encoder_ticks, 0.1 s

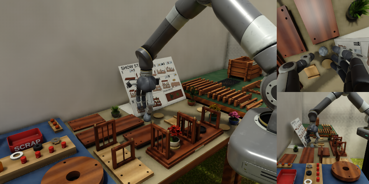R joints 24 43 14 93 -27 54 18, 637 -140 78, 0 0 -100, 80 -60 0, 54, tips 0 -40 176, 30 38 178, 0 38 178, -30 38 178. Torso joints 715. Base. Camera 61 625 524, 60 -72 -35, -78 -63 -3
2316,2532,2203,3107,1741,2658,2251,54,0,-40,176,30,38,178,0,38,178,-30,38,178,715,0,0,2048

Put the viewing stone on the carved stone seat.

2314,2541,2199,3107,1744,2648,2260,55,0,-40,176,30,38,178,0,38,178,-30,38,178,715,0,0,2048
